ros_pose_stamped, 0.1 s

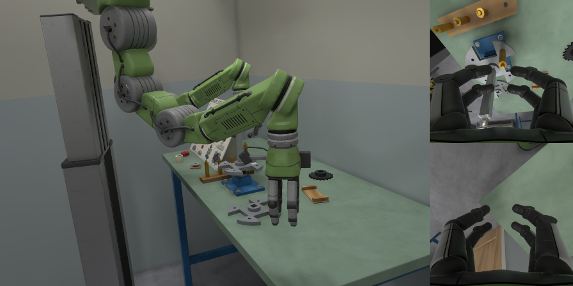R 382 -540 150, 0 0 -100, 41 91 0, 38, tips 18 -27 146, 18 27 147, -18 27 147, -18 -27 147. L 429 44 170, -2 -21 -98, 100 -10 0, 27, tips 18 21 130, 18 -22 131, -18 -19 130, -18 19 130. Base. Camera 168 -1189 485, 12 96 -25, 99 -14 -8
right_pose: {position: {x: 0.3819, y: -0.5401, z: 0.1495}, orientation: {x: -0.209, y: -0.978, z: -0.001, w: 0.000}}
right_gripper: {position: 0.0379}
right_thumb: {thumb_x: 0.0183, thumb_y: -0.0268, thumb_z: 0.1464}
right_index: {index_x: 0.0184, index_y: 0.0271, index_z: 0.1469}
right_middle: {middle_x: -0.0184, middle_y: 0.0266, middle_z: 0.1469}
right_ring: {ring_x: -0.0184, ring_y: -0.0269, ring_z: 0.1467}
left_pose: {position: {x: 0.4287, y: 0.0444, z: 0.1702}, orientation: {x: 0.736, y: 0.669, z: -0.079, w: 0.069}}
left_gripper: {position: 0.0274}
left_thumb: {thumb_x: 0.0179, thumb_y: 0.0213, thumb_z: 0.1301}
left_index: {index_x: 0.0184, index_y: -0.0221, index_z: 0.1305}
left_middle: {middle_x: -0.0184, middle_y: -0.0193, middle_z: 0.1304}
left_ring: {ring_x: -0.0184, ring_y: 0.0186, ring_z: 0.1302}
base: {forward: 0.0000, left: 0.0000, turn_left: 0.000}

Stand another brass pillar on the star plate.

right_pose: {position: {x: 0.3820, y: -0.5400, z: 0.1496}, orientation: {x: -0.209, y: -0.978, z: -0.001, w: 0.000}}
right_gripper: {position: 0.0380}
right_thumb: {thumb_x: 0.0183, thumb_y: -0.0272, thumb_z: 0.1465}
right_index: {index_x: 0.0184, index_y: 0.0273, index_z: 0.1469}
right_middle: {middle_x: -0.0184, middle_y: 0.0264, middle_z: 0.1471}
right_ring: {ring_x: -0.0184, ring_y: -0.0269, ring_z: 0.1471}
left_pose: {position: {x: 0.4252, y: 0.0587, z: 0.1737}, orientation: {x: 0.652, y: 0.751, z: -0.070, w: 0.078}}
left_gripper: {position: 0.0290}
left_thumb: {thumb_x: 0.0179, thumb_y: 0.0224, thumb_z: 0.1302}
left_index: {index_x: 0.0184, index_y: -0.0225, index_z: 0.1306}
left_middle: {middle_x: -0.0184, middle_y: -0.0223, middle_z: 0.1305}
left_ring: {ring_x: -0.0184, ring_y: 0.0218, ring_z: 0.1303}
